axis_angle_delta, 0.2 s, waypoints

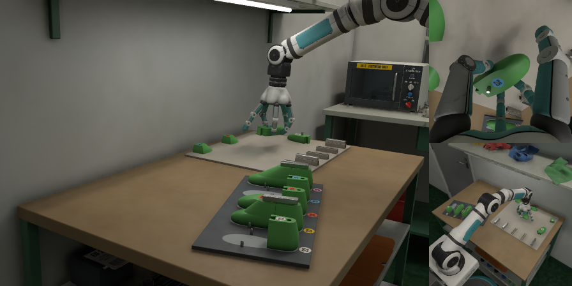R 766 -55 83, 2 5 -100, -90 43 0, 53, tips 0 -34 146, 90 -29 145, 20 28 146, -20 29 147, -95 -31 143. Base. Camera 135 1314 385, 52 -82 -23, -84 -54 3

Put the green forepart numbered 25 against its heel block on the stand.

position: -1.3 2.8 2.1; rotation: 0.00 0.01 -1.00 15.1; gripper: 3.9; thumb: 0.0 1.4 -0.5; index: -0.1 0.0 0.0; middle: -0.6 -0.9 -0.4; ring: 0.6 -1.1 -0.4; little: 0.2 0.1 0.2
base: 0.0 0.0 0.0
